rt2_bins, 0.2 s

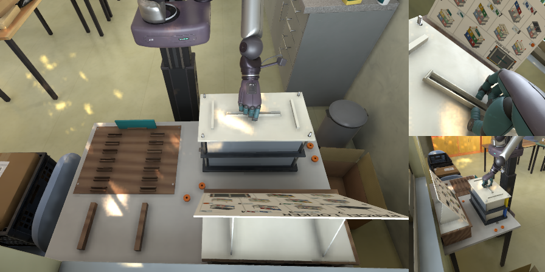R 354 336 235, 4 2 -100, 100 -2 4, 6, tips 17 32 107, 18 60 109, 6 45 62, -10 43 56, -22 42 51. Base. Camera 921 216 917, -57 -7 -82, -3 100 -6

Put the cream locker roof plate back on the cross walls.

0 128 128 128 128 128 128 224 128 122 129 127 134 130 128 128 128 128 128 128 128 128 128 128 128 128
